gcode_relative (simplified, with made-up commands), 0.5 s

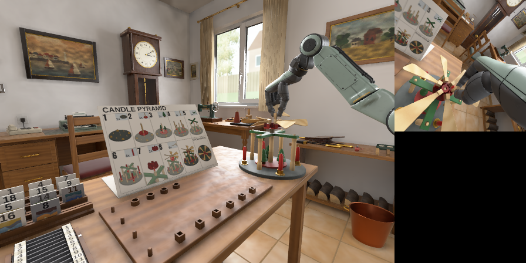R 491 150 230, 2 -6 -100, 98 22 1, 0, tips 19 42 148, 22 68 150, 8 54 75, -13 51 68. Camera -105 724 273, 92 -35 -16, -35 -94 -1

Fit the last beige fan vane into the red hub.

G91 G1 X-0.2 Y-0.7 Z-3.7 A0.1 B-0.1 C-3.5 S0.0
